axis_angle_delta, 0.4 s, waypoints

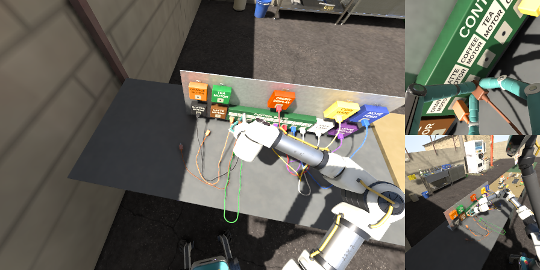R 803 -283 86, 73 -29 -62, -59 19 -79, 11, tips 0 -2 197, 13 11 199, -13 11 200. Base. Camera 428 -16 727, 46 -8 -89, -18 -98 0

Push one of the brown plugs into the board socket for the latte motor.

position: -0.2 0.1 -0.2; rotation: -0.30 -0.95 -0.07 1.6; gripper: 1.8; thumb: 0.0 -0.7 0.0; index: 0.4 0.2 0.0; middle: -0.4 0.2 0.0
base: 0.0 0.0 0.0
